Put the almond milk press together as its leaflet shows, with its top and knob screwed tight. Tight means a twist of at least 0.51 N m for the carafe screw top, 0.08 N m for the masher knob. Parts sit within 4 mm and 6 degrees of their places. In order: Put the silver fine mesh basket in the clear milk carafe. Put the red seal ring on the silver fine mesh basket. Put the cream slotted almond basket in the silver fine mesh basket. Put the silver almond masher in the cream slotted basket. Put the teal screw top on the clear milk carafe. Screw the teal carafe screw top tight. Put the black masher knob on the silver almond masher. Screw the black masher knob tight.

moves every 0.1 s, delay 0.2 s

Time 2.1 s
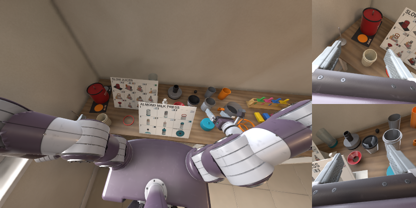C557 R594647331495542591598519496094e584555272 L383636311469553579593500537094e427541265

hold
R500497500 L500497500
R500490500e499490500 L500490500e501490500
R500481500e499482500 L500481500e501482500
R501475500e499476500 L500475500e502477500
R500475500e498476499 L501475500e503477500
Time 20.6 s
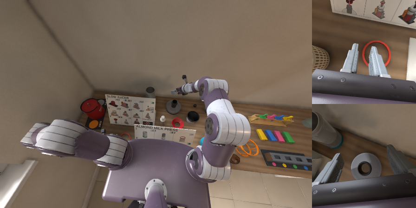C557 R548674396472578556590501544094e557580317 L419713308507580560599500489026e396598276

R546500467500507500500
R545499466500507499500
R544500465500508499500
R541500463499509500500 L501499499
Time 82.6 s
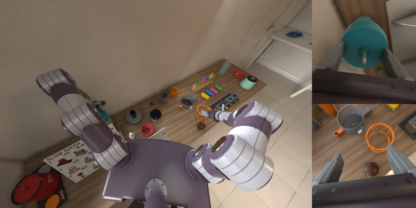C557 R602677347495577564600500508094e577575283 L388686342500600500518500402083e411569315

L500502499500456500500
L500502499500474500500
L500502499500490500500
hold
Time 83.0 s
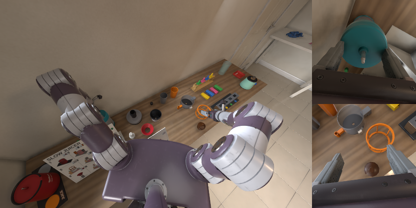C557 R602677347495577564600500508094e577575283 L388686342500600500578500438083e412569315

hold
L499503499500502500500
L499505499
L499508499500503500500
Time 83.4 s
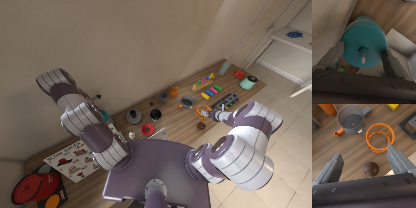C557 R602677347495577564600500508094e578575283 L388686342500600500580500441083e412569315

L499510499500506500500
L499511499500520500500
L499511499500536500500
L499511499500549500500
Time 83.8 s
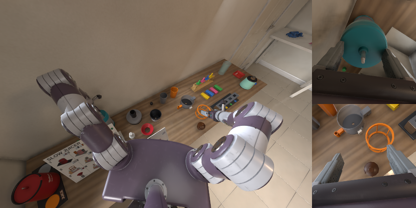C557 R601677347495577564600500508094e577575284 L387686343500600500576500435083e411570316

L499511499500557500500
L499511500500561500500
L499511500500562500500
L499511500500562500500
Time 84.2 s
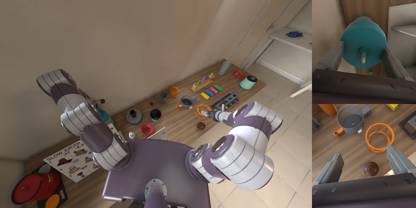C557 R601677347495577564600500508094e577575284 L387686343500600500515500401083e411570316

L499511500500562500500
L500511500500562500500
L500511500500562500500
L500511500500562500500
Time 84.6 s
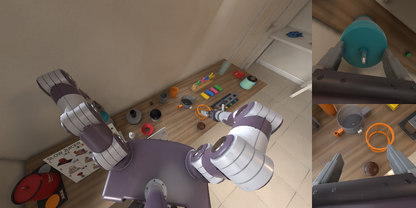C557 R601677347495577564600500508094e577575284 L387686343500600500433500425083e411570316

L500511500500562500500
L501511500500562500500
L501512500500562501500
L501512500500562501500
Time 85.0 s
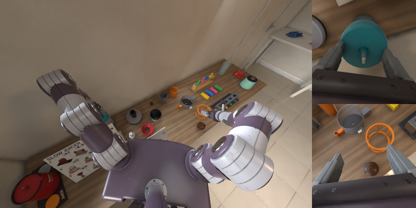C557 R601677347495577564600500508094e577575284 L387686343500600500400500504083e411570316

L501512500500562500500
L501512499500562500500
L501511499500561501500
L501511499500555500500
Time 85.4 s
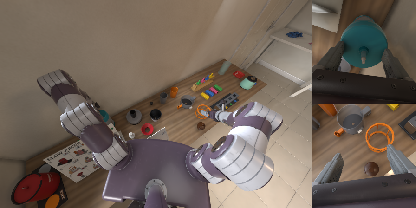C557 R601677347495577564600500508094e577575284 L387687343500600500440500580083e411570316

L501511499500545500500
L501511499500527500500
hold
hold
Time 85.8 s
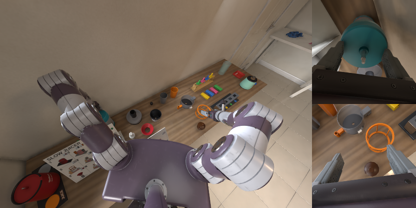C557 R601677347495577564600500508094e577575284 L387687343500600500506500600083e411570316

hold
L501506499
L501502499500499500500
L501501499500486500500
L501501499500470500500
